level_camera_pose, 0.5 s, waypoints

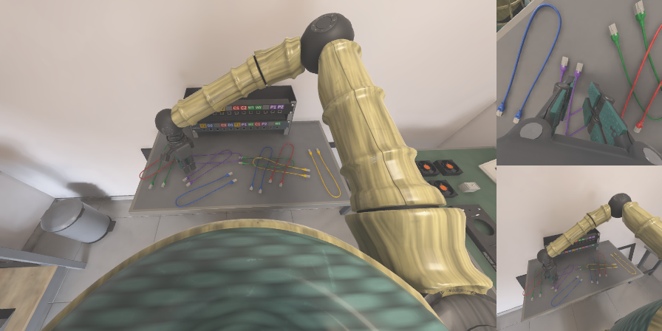R -261 608 443, -3 100 -2, -68 0 73, 26. Base. Head -3 54. Camera 673, 0 81 59, 100 0 0
R435652361497600498432500573026 B500500500 E500500

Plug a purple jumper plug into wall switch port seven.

R435655360497600497431500572026
